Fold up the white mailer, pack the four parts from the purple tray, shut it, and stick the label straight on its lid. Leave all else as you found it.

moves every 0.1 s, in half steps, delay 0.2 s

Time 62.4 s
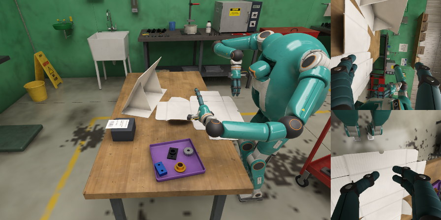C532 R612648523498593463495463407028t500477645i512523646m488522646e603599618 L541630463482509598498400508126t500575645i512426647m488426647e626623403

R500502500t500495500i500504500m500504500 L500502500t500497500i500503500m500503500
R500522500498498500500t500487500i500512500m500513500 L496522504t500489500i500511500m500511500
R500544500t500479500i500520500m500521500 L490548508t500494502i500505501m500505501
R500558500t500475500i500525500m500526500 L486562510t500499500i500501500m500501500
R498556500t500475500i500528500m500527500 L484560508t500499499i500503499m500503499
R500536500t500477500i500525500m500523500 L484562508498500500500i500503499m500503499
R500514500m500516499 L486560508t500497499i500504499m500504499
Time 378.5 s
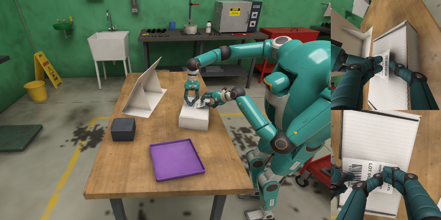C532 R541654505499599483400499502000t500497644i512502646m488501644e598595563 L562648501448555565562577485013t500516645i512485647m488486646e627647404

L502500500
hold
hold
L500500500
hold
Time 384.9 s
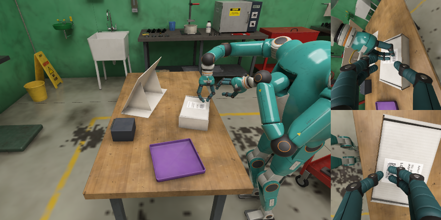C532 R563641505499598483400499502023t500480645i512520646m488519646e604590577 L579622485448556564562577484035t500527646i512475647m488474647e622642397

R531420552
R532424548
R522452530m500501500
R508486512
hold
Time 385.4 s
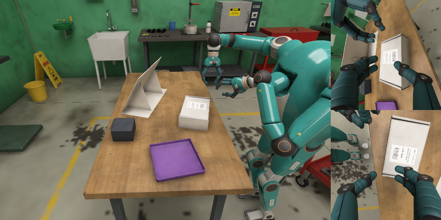C532 R571621517499598483400499503040t500471645i512528646m488528646e612579588 L579622485448556564562577484035t500527646i512475647m488474647e622642397

hold
hold
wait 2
R498502500
hold
hold
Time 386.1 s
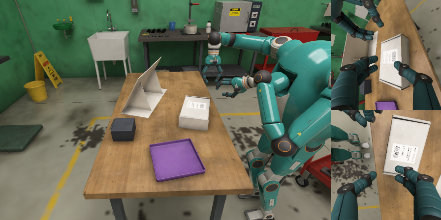C532 R571621517499598483400500502040t500471645i512528646m488528646e612579588 L579622485448556564562577484035t500527646i512475647m488474647e622642397

hold
hold
hold
hold
hold
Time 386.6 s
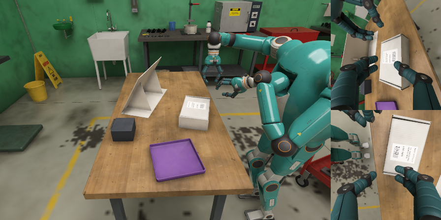C532 R571621517499598483400500503040t500471645i512528646m488528646e612579587 L579622485448556564562577484035t500527646i512475647m488474647e622642397

hold
hold
hold
hold
hold
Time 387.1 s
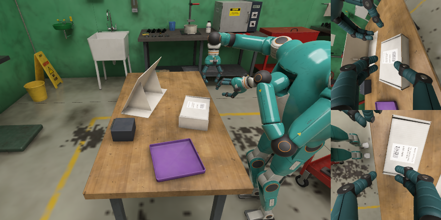C532 R571622517499598483400500503040t500471645i512528646m488528646e612579587 L579622485448556564562577484035t500527646i512475647m488474647e622642397

done
